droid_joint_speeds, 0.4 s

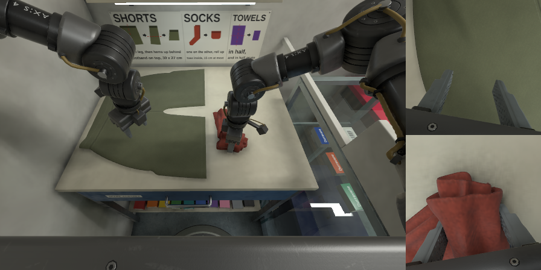R joints 101 11 -122 106 -59 1 106, 482 -110 154, 3 -1 -100, -97 23 -3, 63. L joints 117 21 -127 120 -65 3 -123, 479 226 245, 12 17 -98, 81 -59 0, 56. Torso joints 678. Base. Head 0 54. Camera 123 0 702, 58 0 -81, 0 -100 0

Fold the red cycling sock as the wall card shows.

[0.00, 0.00, 0.00, 0.01, -0.01, 0.00, 0.01, 0.52, 0.00, 0.00, 0.00, 0.00, 0.00, 0.00, 0.00, 0.49, 0.000, 0.000, 0.000, 0.000, 0.00, 0.00]
